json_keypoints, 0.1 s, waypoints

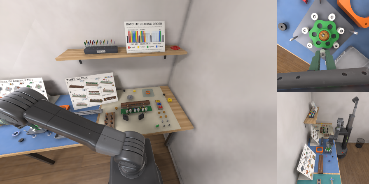R 347 647 99, 0 0 -100, 69 -72 0, 13. Base. Head -9 41. Camera -86 -9 723, 74 -11 -66, -15 -99 0
{"arm": {"points": [346.9, 647.3, 219.0, 335.4, 658.7, 98.9, 358.5, 634.8, 99.1]}, "base": [0.0, 0.0, 0.000], "head": [-0.149, 0.722]}

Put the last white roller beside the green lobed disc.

{"arm": {"points": [347.1, 646.6, 215.3, 340.2, 654.0, 95.3, 354.0, 639.5, 95.3]}, "base": [0.0, -0.6, 0.000], "head": [-0.145, 0.722]}
